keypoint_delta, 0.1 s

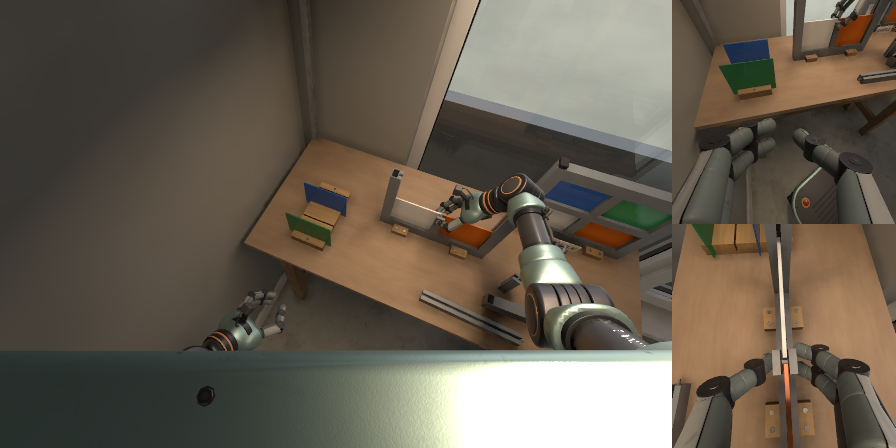R 306 765 445, -47 85 23, 42 -2 91, 18, tips 0 -17 145, 12 18 146, -12 18 146. L -143 709 179, 45 62 64, 79 7 -62, 18, tips 0 18 145, 12 -17 146, -12 -17 146. Base. Head 0 61. Camera 1684, 0 87 49, 100 0 0

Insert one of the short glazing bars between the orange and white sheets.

R500503500507500514495500487t500524488i500479491m500479492 L500500500500500500500500500t500500500i500500500m500500500 B500500500
